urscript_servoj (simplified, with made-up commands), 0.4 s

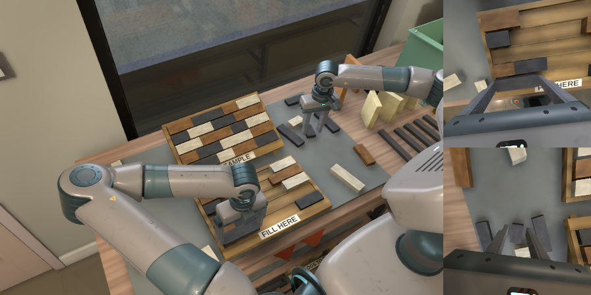R joints 83 51 -91 98 -95 85 -116, 621 -326 44, 0 0 -100, 28 96 0, 49. L joints 96 32 -108 140 82 -77 -72, 381 119 60, 0 1 -100, 0 -100 -1, 118. Torso joints 638. Base. Camera 13 346 957, 58 -28 -77, -45 -89 -2
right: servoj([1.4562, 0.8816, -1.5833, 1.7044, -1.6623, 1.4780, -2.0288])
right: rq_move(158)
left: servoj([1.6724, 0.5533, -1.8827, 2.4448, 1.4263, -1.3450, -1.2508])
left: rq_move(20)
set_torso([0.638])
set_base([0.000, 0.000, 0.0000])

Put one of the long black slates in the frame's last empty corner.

right: servoj([1.4368, 0.8790, -1.5901, 1.6985, -1.6776, 1.4567, -2.0305])
left: servoj([1.6464, 0.5550, -1.9012, 2.4401, 1.3862, -1.3412, -1.2489])
left: rq_move(40)
set_base([0.000, 0.000, 0.0004])
